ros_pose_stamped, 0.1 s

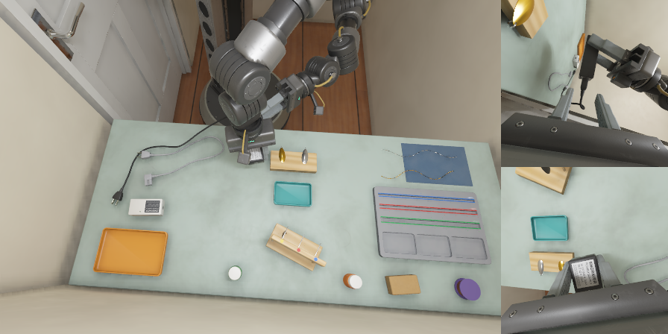R 512 -399 110, 22 -1 -97, -53 -84 -11, 45. L 436 -303 127, -9 -99 -14, 3 -14 99, 40. Camera 692 -581 753, -25 23 -94, 66 75 1
right_pose: {position: {x: 0.5119, y: -0.3985, z: 0.1101}, orientation: {x: -0.953, y: 0.282, z: -0.109, w: 0.027}}
right_gripper: {position: 0.0447}
left_pose: {position: {x: 0.4365, y: -0.3027, z: 0.1271}, orientation: {x: 0.755, y: -0.018, z: -0.042, w: 0.655}}
left_gripper: {position: 0.0405}

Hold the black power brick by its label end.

right_pose: {position: {x: 0.5118, y: -0.3977, z: 0.1111}, orientation: {x: -0.953, y: 0.282, z: -0.109, w: 0.027}}
right_gripper: {position: 0.0349}
left_pose: {position: {x: 0.4366, y: -0.2673, z: 0.1339}, orientation: {x: 0.754, y: -0.019, z: -0.043, w: 0.655}}
